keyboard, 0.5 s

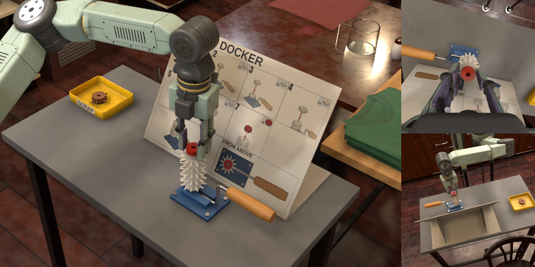R -5 753 870, 0 100 0, -89 0 46, 36. Camera 1723, 1 64 77, 100 -1 0

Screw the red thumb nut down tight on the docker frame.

> q58
